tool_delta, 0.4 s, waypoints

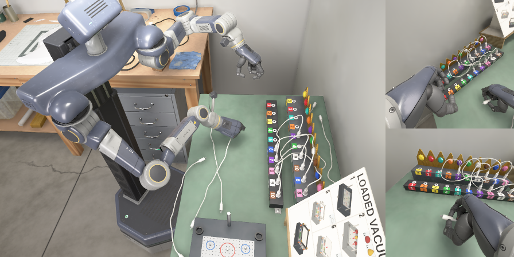R 83 979 851, 19 87 45, 92 -1 -39, 1, tips 18 34 106, 19 56 108, 7 45 62, -10 42 56, -22 41 51. L 147 772 936, -9 97 -24, -94 0 35, 17, tips 17 -25 107, 17 -69 107, 7 -44 74, -10 -40 66, -21 -39 59. Base. Camera 1032, -8 74 66, 99 11 0

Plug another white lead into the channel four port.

R521520482486471460499t500504498i501494497m500500500r500502499l500500500 L500500500500500500501t500500499i500499500m500500500r500501500l500500500 B500500500
